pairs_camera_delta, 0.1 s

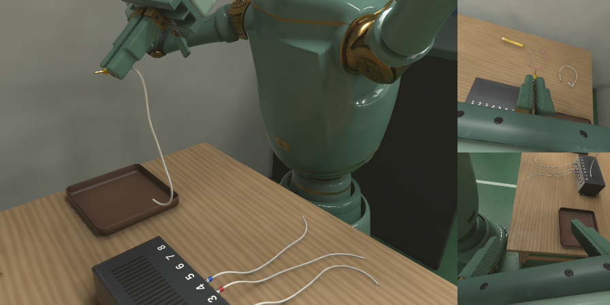R -142 -243 928, 46 85 -26, -61 8 -79, 110. L -126 -99 449, -55 82 -14, -67 -34 67, 5. Camera 464, 0 -89 -46

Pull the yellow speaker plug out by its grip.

L: grip=-5
